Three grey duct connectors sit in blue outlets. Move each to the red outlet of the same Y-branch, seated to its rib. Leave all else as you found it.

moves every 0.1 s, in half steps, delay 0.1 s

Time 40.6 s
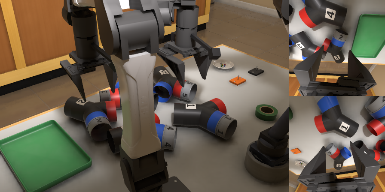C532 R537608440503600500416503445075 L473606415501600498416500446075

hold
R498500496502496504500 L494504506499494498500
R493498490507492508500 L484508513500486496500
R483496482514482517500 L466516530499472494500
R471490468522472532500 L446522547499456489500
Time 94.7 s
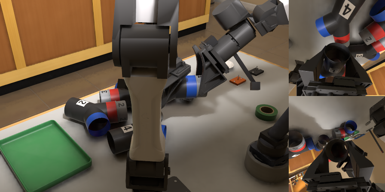C532 R538611429427565479505474404058 L506612416513598511427502569061

R596572501518496454500 L423496480493486538500
R599572503527496454500 L423496480
R602570509532494453500
R602570513537492455500
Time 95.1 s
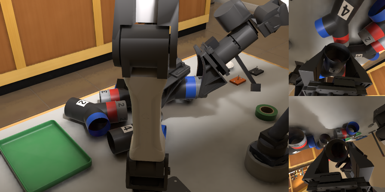C532 R539612430427568489504488401058 L505612416512599511428501569061

R602570516539492454500
R598568518540492456500 L430494479
R595564520538492457500 L432494480493484533500
R590560515518496458500 L439494483495484528500
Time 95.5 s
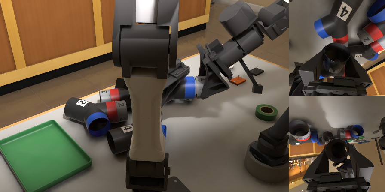C532 R541612431427568502506509401058 L504612416509599510427499569061

R582554508496500463500 L449496486496488522500
R551528498482500480500 L481498490497496511500
R520498496480502497500 L502498495498500501500
R501478497484502509500 L515498499499500494500
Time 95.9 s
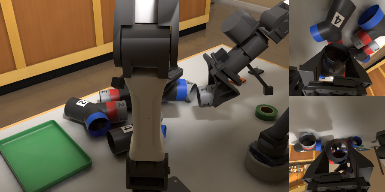C532 R549617431435576497506501400058 L500612415504599510426496567061

R492474498490502515500 L526498502501504488500
R492480498495502512500 L522498502501504490500
hold
hold
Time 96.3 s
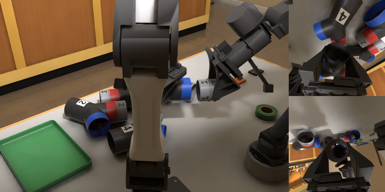C532 R547613431430571494505497400058 L504612415510599510426501568061

R501500502498500501500
hold
R500498500
L502498504502502499500
R500498504503496501500 L497498506502512499500
R500500509504492500500 L494500510501526497500
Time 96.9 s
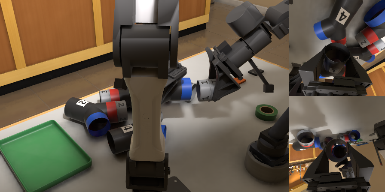C532 R548614431430571494505496400058 L503612415510599510427500568061

R502498512506488499500 L493500517501536497500
R501496515507486501500 L493498524503542496500
R501492518509486500500 L496496530503546494500
R501490518510484501500 L495496532503550494500
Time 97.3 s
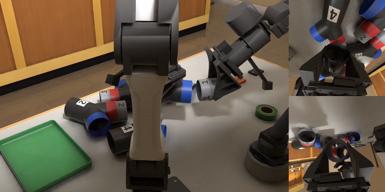C532 R548614434431572492513501401058 L502612418514599507447501585061

R499488519510482501500 L496496534503554494500
R499488519509482500500 L498496535502556495500
R499488519509482500500 L501498536502556495500
R499492519509482500500 L506498536503552494500
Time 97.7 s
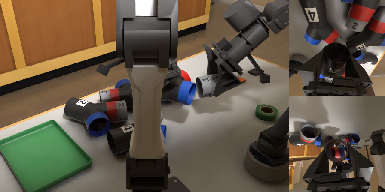C532 R549613438433573489524508403058 L501612425519598502482502598061

R496494518509482500500 L506498533503550494500
R494494514508484498500 L510498531502546495500
R492492511506486499500 L510498527502540495500
R491492509504490500500 L507498521502532495500
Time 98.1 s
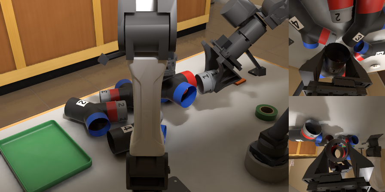C532 R548612441435575486535513407058 L503612431521598496516501599061

R494494506503494501500 L505498513
L502498508501506497500
hold
hold
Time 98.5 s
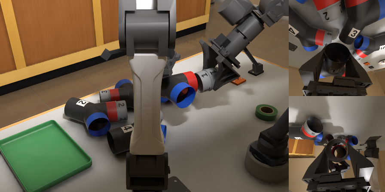C532 R548611442435575485539515409058 L503612433522597494527500596061

R489498497501498497500
R482498492502498495500 L503498501
R480498493
R486498494
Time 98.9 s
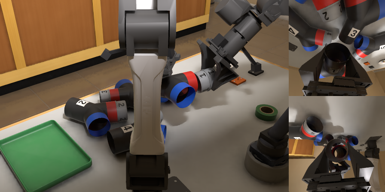C532 R545611441437576485539515409058 L503612433522597494527500596061

R486498496
R486496496
R488488495501498502500 L504498503
R490480499500498504500
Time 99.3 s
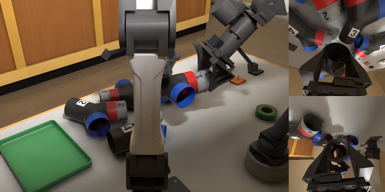C532 R544611440438577485540514410058 L503612433522597494527500596061

R491476500499500507500 L504498503
R490474499499500510500 L505498502501500497500
R489472497496500514500 L505498502
R486470496495498516500 L504498503501500497500
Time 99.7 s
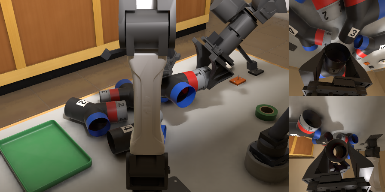C532 R543609440436575484540515409058 L504612433523597494527499596061

R481472494493498522500 L505498504
R473474492494498526500 L506498506502502499500
R469480489 L503500505502500499500
R471486488496496518500 L505500504502500499500
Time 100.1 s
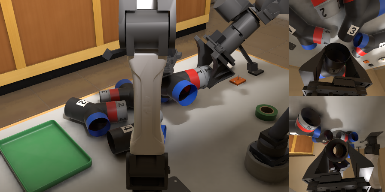C532 R542608440432571482538514409058 L505611434525597495527498596061

R468490492498496517500 L506500506
R467490490 L509502509503500496500
R470488491 L514500509503500494500
R472486490499496514500
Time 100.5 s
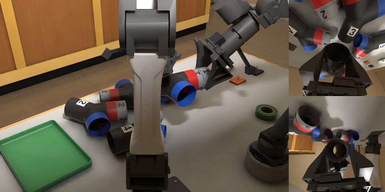C532 R541610439430569482538515409058 L504612434523597495528499596061

hold
hold
R478484489504502512500 L516498509
R478484489508508511500 L515498510505500493500
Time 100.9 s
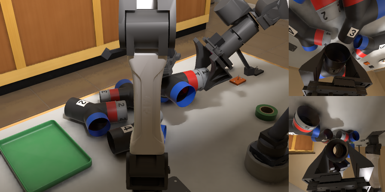C532 R541610439430569482538515409058 L504612434523597495528499596061

R473480487502504512500 L521496514507500492500
R466476487493496513500 L525496516508500489500
R457468484489490517500 L529496521510500485500
R448458480490488524500 L539494527512500480500
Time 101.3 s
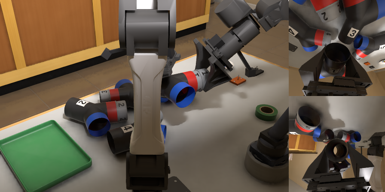C532 R540610439430570487535518408058 L504612434522597494528499596061

R437444475492486532500 L556490536516502475500
R426428472494486540500 L569486544521502468500
R419416468493484547500 L578484551524504464500
R411406466493484551500 L586480558527504461500
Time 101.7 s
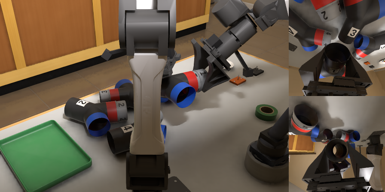C532 R539610438429569483537515408058 L505612434524597494528498596061

R409404465493484551500 L586480558527504461500
R410406467492484552500 L586480558
R410406467485482549500
R410408469478482544500
R411410470472484540500
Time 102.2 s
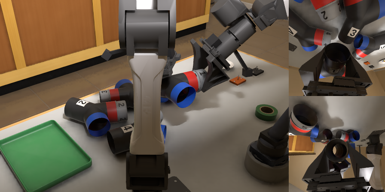C532 R539610438430569480538512408058 L505612434524597494528499596061

R413412474469486539500
R412414477468488538500 L589480559
R414418480469488535500 L590478561528506460500
R415420482471488534500
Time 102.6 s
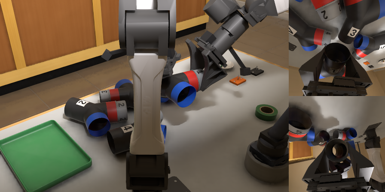C532 R537610437435568467538491408058 L505612434525597495527498596061

R416424484475490538500
R415424482491490546500 L590478561528508460500
R412420479508492553500
R409416479521492559500
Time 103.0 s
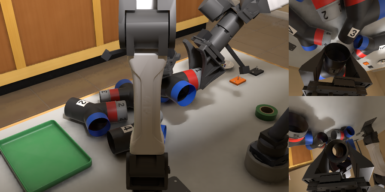C532 R537609436437568463537485408058 L505612434524597495527498596061

R405412476525490564500
R405406476519488565500
R405400476
hold
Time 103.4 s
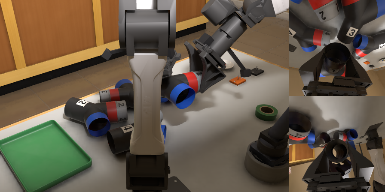C532 R537611436434570472536496407058 L505612434524597495529497596061

hold
R423414480501486549500 L574478544520502466500
R440432485499488537500 L559480534515500474500
R458450489498490526500 L541484521509500484500
R476470493500494516500 L525490512504498491500
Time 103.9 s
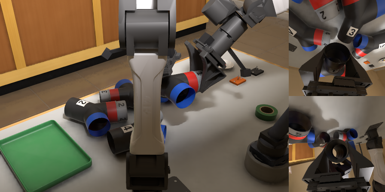C532 R538611436435570472536495407058 L504611434524597495529498596061

R492486498501498506500 L508494502501498497500
R505502502501498497500 L496496493497498504500
R513508502501500493500 L490498490495498507500
R516510500 L490498490
R508502498499498498500 L497496495497498504500
R497496495499496503500 L508496502501500497500
R495494496 L505496502
R497494499499498503500 L504496500
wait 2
R495494496499496503517
hold
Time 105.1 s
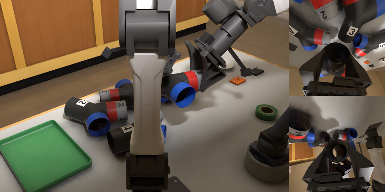C532 R538611437435570472536496407059 L504611434523597495529499596061

R496494500
hold
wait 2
R504494500
R516490505 L507498501
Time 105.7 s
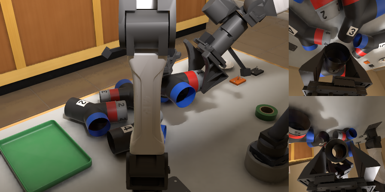C532 R538610437435570471536496407075 L504611434523597495529499596061

R535486511499500503500 L517500498500494500500
R556482515500502500500 L530502493500488500500
R577476516500504500500 L555508484500482500500
R589470513500506500500 L574512476498476501500
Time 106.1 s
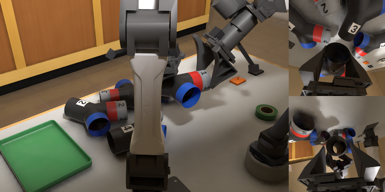C532 R547606440433569472535496406075 L510612432523597496521499598061

R592470510499508498500 L580516475499474498500
R585474506499510498500 L574518481499474498500
R567482502499508498500 L550514487499482498500
R549490499 L531508495
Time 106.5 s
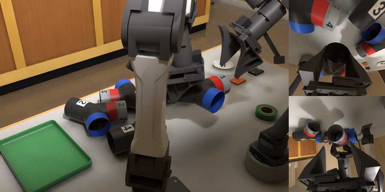C532 R563600441431569476530497405075 L523616428524597497505501600061

R527496499 L514504497502496499500
R512500498499502498500
hold
hold
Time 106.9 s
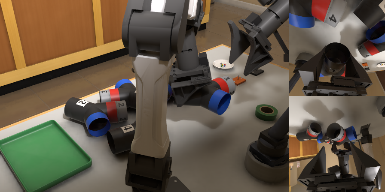C532 R566599441431569477529496404075 L525617428524597498504501600061

R504504500 L506504503
L508514502
L505534502
L503552501499500498500
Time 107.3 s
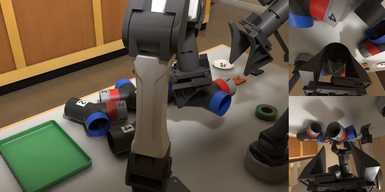C532 R566599441431569477528496404075 L525620428524597499504501600061

L502562499
L504560500
L504550500
L501538502
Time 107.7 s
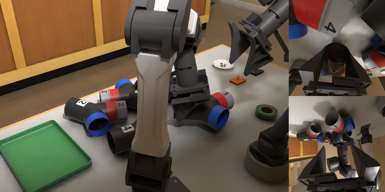C532 R566599441431569477528496404075 L526631427524597498504502600061

L501524502
L504516500
hold
hold
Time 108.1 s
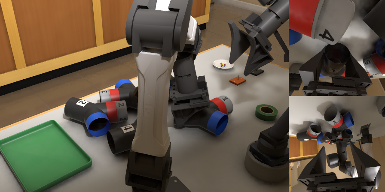C532 R566599441431569477528496404075 L526634428524597499504501600061

L499508498498500501514
L501508497
hold
hold
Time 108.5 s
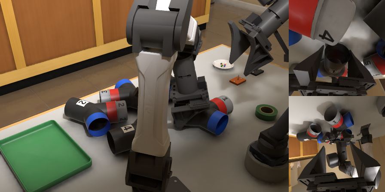C532 R566599441431569477528496404075 L526634428524597498504501600075

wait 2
L502496499
L502484499
L500466500
L501446502
L504424500
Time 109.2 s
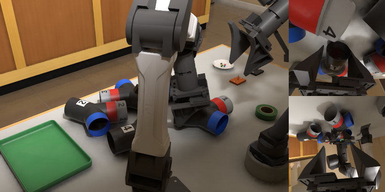C532 R566599441431569477528496404075 L525629427524597497504502600075

L504414498
L504414498
L504424498
L502442499
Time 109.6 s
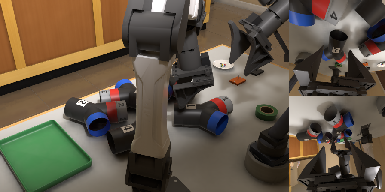C532 R566599441431569477528496404075 L526613427524597498504502600075

L500460500
L502478499
L504488500502502499500
hold
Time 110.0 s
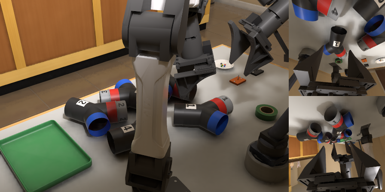C532 R566599441431569477528496404075 L526608427524597497504502600075

hold
hold
hold
hold
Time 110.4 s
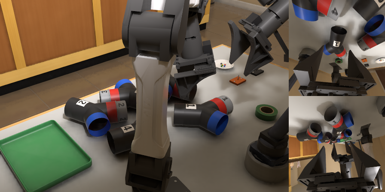C532 R566599441431569477528496404075 L526608427524597497504502600075

hold
hold
hold
hold
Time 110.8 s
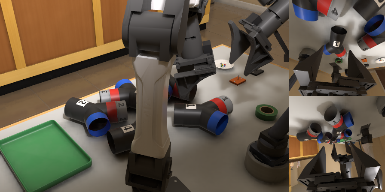C532 R566599441431569477528496404075 L526608427524597497504502600075

done
